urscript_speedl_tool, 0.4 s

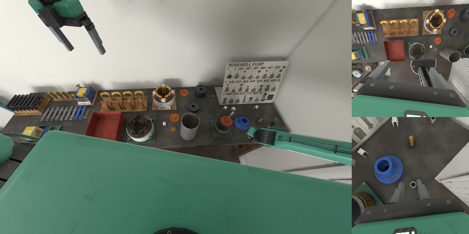R 486 697 280, 29 86 42, 83 -1 -56, 36. L -307 224 401, 0 100 0, 98 0 -18, 110. Base. Camera 750, 0 86 50, 100 0 0

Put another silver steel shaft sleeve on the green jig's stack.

speedl(in_tool([-0.029, 0.016, 0.070, 0.00, 0.00, 0.00]), a=5) # right
rq_move(172) # right
speedl(in_tool([0.000, 0.000, 0.000, 0.00, 0.00, 0.00]), a=5) # left
rq_move(0) # left
set_base([0.000, 0.000, 0.000])
